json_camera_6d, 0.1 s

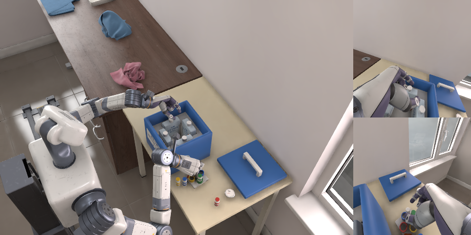R 90 209 1643, 26 12 96, 90 33 -29, 17, tips 15 24 124, 15 69 126, 7 43 74, -10 40 66, -21 39 60. L -2 -17 1660, 66 71 24, -51 66 -55, 20, tips 15 -22 124, 15 -71 125, 6 -43 74, -10 -41 66, -21 -39 59. Base. Camera 1557, -1 -64 -77
{"right": {"position": [0.090, 0.209, 1.643], "rotation": [0.350, -0.937, 0.024, 0.899, 0.328, -0.291], "gripper": 0.017, "thumb": [0.015, 0.024, 0.124], "index": [0.015, 0.069, 0.126], "middle": [0.007, 0.043, 0.074], "ring": [-0.010, 0.040, 0.066], "little": [-0.021, 0.039, 0.060]}, "left": {"position": [-0.002, -0.017, 1.660], "rotation": [0.552, -0.239, -0.799, -0.509, 0.662, -0.550], "gripper": 0.020, "thumb": [0.015, -0.022, 0.124], "index": [0.015, -0.071, 0.125], "middle": [0.006, -0.043, 0.074], "ring": [-0.010, -0.041, 0.066], "little": [-0.021, -0.039, 0.059]}, "base": [0.000, 0.000, 0.000]}

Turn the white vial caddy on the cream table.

{"right": {"position": [0.092, 0.218, 1.661], "rotation": [0.357, -0.934, 0.029, 0.899, 0.335, -0.283], "gripper": 0.010, "thumb": [0.015, 0.028, 0.125], "index": [0.015, 0.063, 0.126], "middle": [0.007, 0.044, 0.074], "ring": [-0.010, 0.040, 0.066], "little": [-0.021, 0.039, 0.060]}, "left": {"position": [-0.002, -0.017, 1.660], "rotation": [0.552, -0.239, -0.799, -0.509, 0.662, -0.550], "gripper": 0.020, "thumb": [0.016, -0.023, 0.124], "index": [0.015, -0.071, 0.125], "middle": [0.006, -0.044, 0.074], "ring": [-0.010, -0.041, 0.065], "little": [-0.021, -0.039, 0.059]}, "base": [0.000, 0.000, 0.000]}
